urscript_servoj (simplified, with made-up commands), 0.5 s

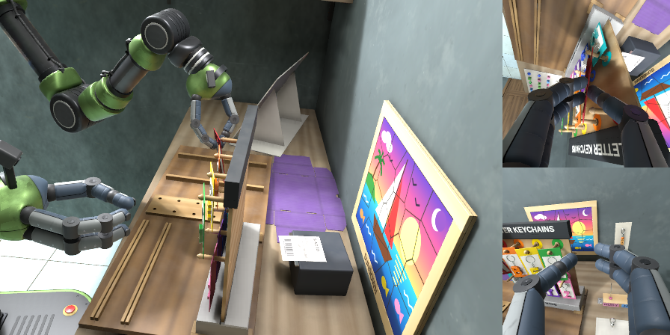R joints 60 5 127 93 -99 45, 481 -460 321, 100 -3 -8, -3 -100 0, 22, tips 0 -20 145, 12 19 147, -12 19 146. L joints -32 37 101 -8 -85 -134, 618 -156 268, 14 -49 -86, 99 12 9, 0, tips 0 9 145, 12 -6 147, -12 -6 147. Torso joints 586. Base. Camera 565 -845 614, 16 85 -50, 99 -13 9
right: servoj([1.0471, 0.0865, 2.2239, 1.6260, -1.7209, 0.7908])
right: rq_move(210)
right: set_thumb([0.000, -0.020, 0.145])
right: set_index([0.012, 0.019, 0.147])
right: set_middle([-0.012, 0.019, 0.146])
left: servoj([-0.5616, 0.6385, 1.7565, -0.1401, -1.4760, -2.3421])
left: rq_move(255)
left: set_thumb([0.000, 0.009, 0.145])
left: set_index([0.012, -0.006, 0.147])
left: set_middle([-0.012, -0.006, 0.147])
set_torso([0.586])
set_base([0.000, 0.000, 0.0000])

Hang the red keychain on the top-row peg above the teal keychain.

right: rq_move(211)
right: set_thumb([0.000, -0.020, 0.146])
left: servoj([-0.5487, 0.6791, 1.6910, -0.1148, -1.4930, -2.3381])
left: set_thumb([0.000, 0.005, 0.143])
left: set_index([0.012, -0.003, 0.145])
left: set_middle([-0.012, -0.002, 0.144])
set_base([0.000, 0.000, -0.0002])
